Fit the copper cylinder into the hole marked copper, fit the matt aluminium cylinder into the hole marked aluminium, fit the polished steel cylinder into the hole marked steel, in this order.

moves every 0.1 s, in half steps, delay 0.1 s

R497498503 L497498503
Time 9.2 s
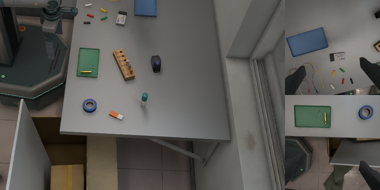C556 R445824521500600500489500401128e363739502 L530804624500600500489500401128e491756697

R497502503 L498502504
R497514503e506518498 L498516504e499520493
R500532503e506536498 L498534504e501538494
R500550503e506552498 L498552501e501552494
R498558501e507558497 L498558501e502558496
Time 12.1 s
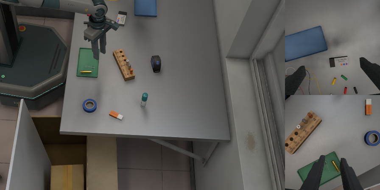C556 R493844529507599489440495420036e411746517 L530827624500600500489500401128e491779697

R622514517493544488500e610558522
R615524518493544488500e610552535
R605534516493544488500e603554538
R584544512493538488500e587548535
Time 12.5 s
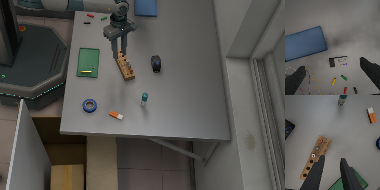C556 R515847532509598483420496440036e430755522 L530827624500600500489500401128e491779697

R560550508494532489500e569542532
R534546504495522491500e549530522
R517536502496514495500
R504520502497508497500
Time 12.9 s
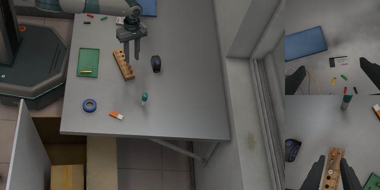C556 R528856534509597477409499458036e443762528 L530827624500600500489500401128e491779697

hold
R498500501
R498498501
hold
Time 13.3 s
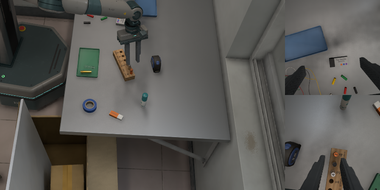C556 R528859534510597476408500461036e445763528 L530827624500600500489500401128e491779697

hold
hold
R497496503
R495494504
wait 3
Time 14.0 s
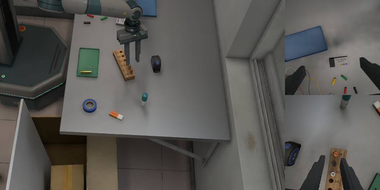C556 R528859534510597476408500461036e444763528 L530827624500600500489500401128e491779697

R498516488
R498534476
R497554471500502500500
R497560477
R497552487
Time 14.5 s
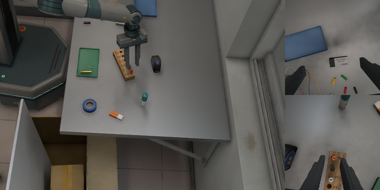C556 R528864530510597476408500461036e445766527 L530827624500600500489500401128e491779697

R497538497
R498518501
hold
hold
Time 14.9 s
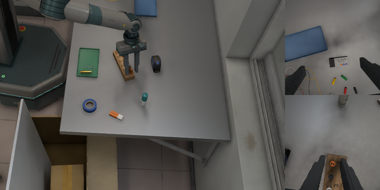C556 R528873529509597476408499462036e447770526 L530827624500600500489500401128e491779697

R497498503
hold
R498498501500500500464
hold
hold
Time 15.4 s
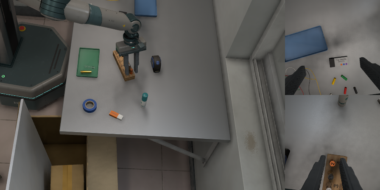C556 R528873529510597476408500461018e447770526 L530827624500600500489500401128e491779697

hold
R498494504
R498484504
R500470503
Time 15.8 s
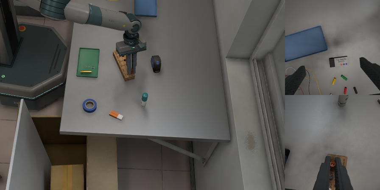C556 R528873529509597476408500462010e447770526 L530827624500600500489500401128e491779697

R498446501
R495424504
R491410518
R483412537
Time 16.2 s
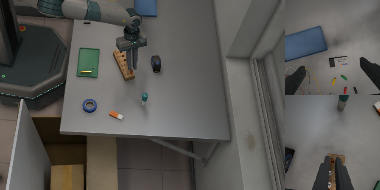C556 R528863529510597476408500461005e445766526 L530827624500600500489500401128e491779697

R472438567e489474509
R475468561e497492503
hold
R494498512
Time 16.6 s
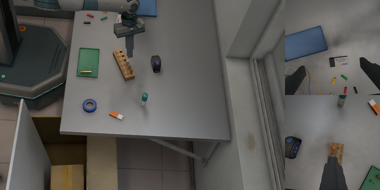C556 R524853538510597476408500461000e441760527 L530827624500600500489500401128e491779697

R497500503
hold
R497496503500500500536
R500502497
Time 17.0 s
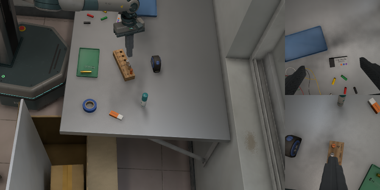C556 R524853539510597476408500462002e441760527 L530827624500600500489500401128e491779697

R504510486
R510524471
R516536459
R516548456
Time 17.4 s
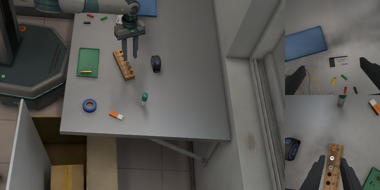C556 R525856535509597476408499462036e442762526 L530827624500600500489500401128e491779697

R515558462
R508560475
R504556489
R500542497
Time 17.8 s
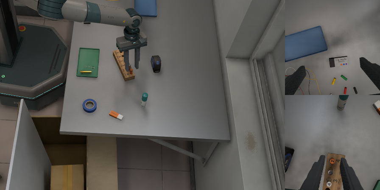C556 R528867529509597476408499462036e445768525 L530827624500600500489500401128e491779697

R498530501
R498516501
R497508503
hold
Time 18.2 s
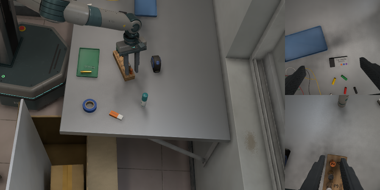C556 R528872528509597476408499462036e446771525 L530827624500600500489500401128e491779697

hold
hold
R500496503499500498464
hold
hold
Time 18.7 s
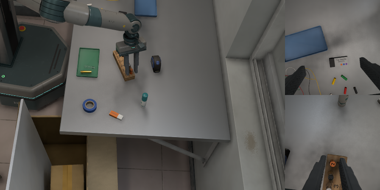C556 R528873529510597476408500462016e446772525 L530827624500600500489500401128e491779697

R497496503
R497494503
R497482503
R498468501
R498444501
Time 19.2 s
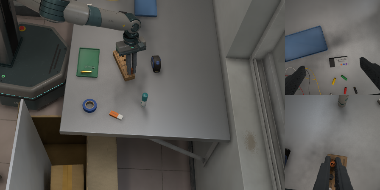C556 R528872529510596476408500462011e446771525 L530827624500600500489500401128e491779697

R497424505
R491408520
R483412539
R470440571
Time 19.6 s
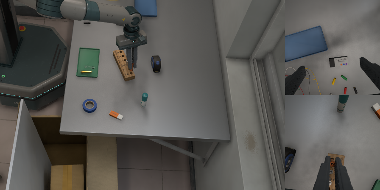C556 R528860529510596476408500461011e443765525 L530827624500600500489500401128e491779697

R461470595e501472520
R454492612501500502500e507492512
R454500612e512500511
R457516599e520504515
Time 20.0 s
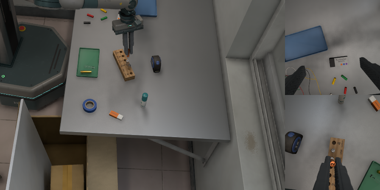C556 R522853544511596475408500461011e441759528 L530827624500600500489500401128e491779697

R466530582e525508518
R477548552
R489558524
R496552508
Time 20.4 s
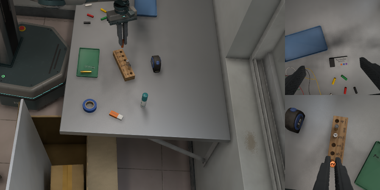C556 R515858559510596476408500461011e444759530 L530827624500600500489500401128e491779697

R498538501
R497520503
hold
hold
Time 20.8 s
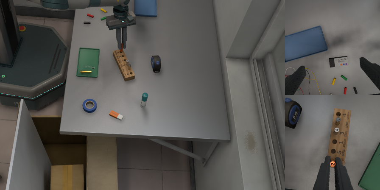C556 R515866560510597476408500462011e447763531 L530827624500600500489500401128e491779697

hold
hold
R500500503
R501502502
R501506502
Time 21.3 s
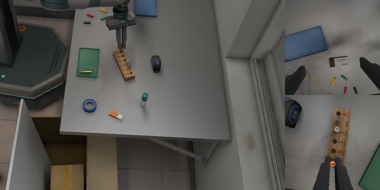C556 R515867560510597476408500461011e447763531 L530827624500600500489500401128e491779697

R498508501
R497512503
R497514503
R498518501
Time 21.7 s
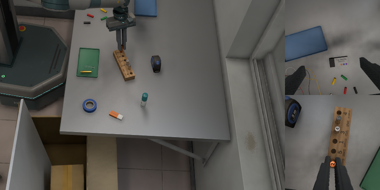C556 R515869560510597476408500461011e447764531 L530827624500600500489500401128e491779697

R498518501
R498516501
R497512503
hold
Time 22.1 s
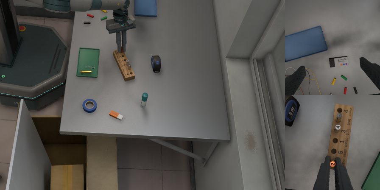C556 R515872560510597476408500461011e449765531 L530827624500600500489500401128e491779697

hold
hold
hold
R498500501500500500525
hold
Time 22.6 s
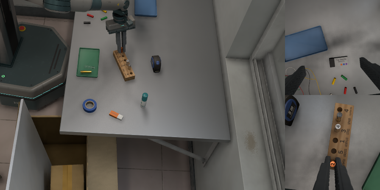C556 R515873560510597476408500461011e449766531 L530827624500600500489500401128e491779697

hold
hold
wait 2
R498480501
R502464496
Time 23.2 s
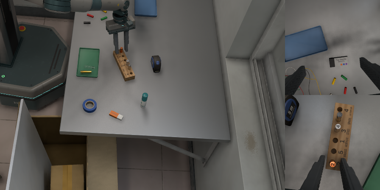C556 R515873560510597476408500461036e449766531 L530827624500600500489500401128e491779697

R511454473
R521456447
R528472423
R530494416
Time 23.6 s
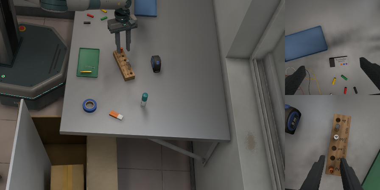C556 R518866554510597476408500461036e446764529 L530827624500600500489500401128e491779697

R526518430e502536480
R518534452e510538487
R510534477e513532494
R504528492
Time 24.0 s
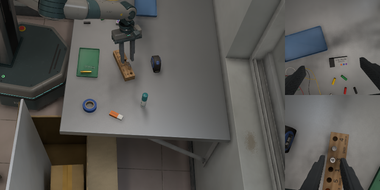C556 R523870542509597477408500462036e445768525 L530827624500600500489500401128e491779697

R500514500
hold
hold
hold
R498498501500500500464
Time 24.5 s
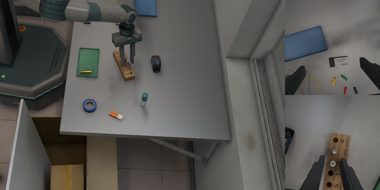C556 R523873541510597476408500461036e446771525 L530827624500600500489500401128e491779697

hold
hold
hold
R497490503
R497476503
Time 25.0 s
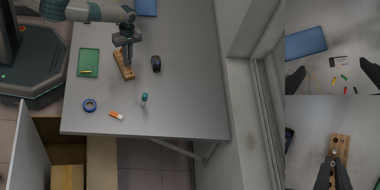C556 R523873541510597476408500461010e446771525 L530827624500600500489500401128e491779697

R498454501
R500428503
R504412492
R510406474
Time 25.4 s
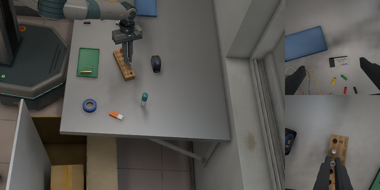C556 R523866541510597476408500461010e444768525 L530827624500600500489500401128e491779697

R518432452
R524476434
R522524438
R514556460
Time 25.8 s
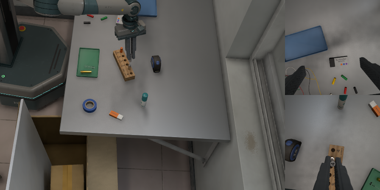C556 R526854534510597477408500461010e441764524 L530827624500600500489500401128e491779697

R506560485
R499550498
R497530503499500498500e510524497
R497514503
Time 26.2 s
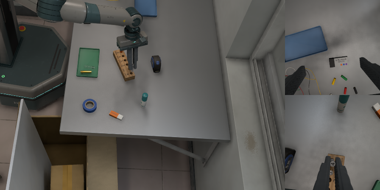C556 R528864529510597476408500461010e444770523 L530827624500600500489500401128e491779697

hold
hold
R498498504
hold
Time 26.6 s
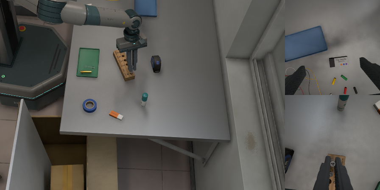C556 R528866529510597476408500462010e444771523 L530827624500600500489500401128e491779697

hold
R498500501
R498502501
R497504503
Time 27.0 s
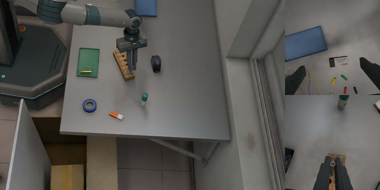C556 R528867529510597476408500462010e444771523 L530827624500600500489500401128e491779697

R497506503
R497510503
R498514501
R498518501
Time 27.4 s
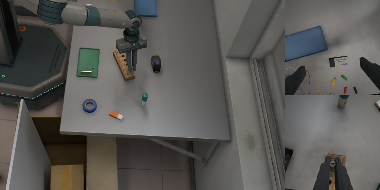C556 R528868529510597476408500462010e444772523 L530827624500600500489500401128e491779697

R498518501
R497516503
R497512503
hold
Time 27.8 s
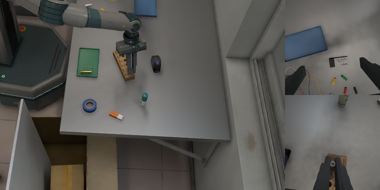C556 R528872529510597476408500462010e445774523 L530827624500600500489500401128e491779697

hold
hold
R500498503500500500525
hold
hold
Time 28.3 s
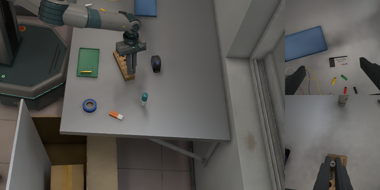C556 R528873529510597476408500462010e445774523 L530827624500600500489500401128e491779697

R498498501
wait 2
R495488509
R491480518
R487482528
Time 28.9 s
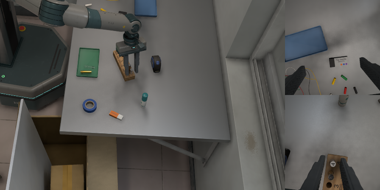C556 R528873529510597476408500462035e445774523 L530827624500600500489500401128e491779697

R485492535
R487504531
R491512520
hold
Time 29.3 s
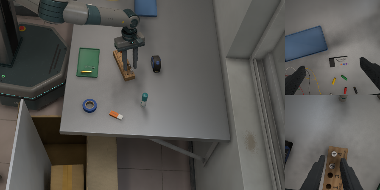C556 R526871534510597476408500461035e445772524 L530827624500600500489500401128e491779697

hold
hold
hold
R500496503500500500464
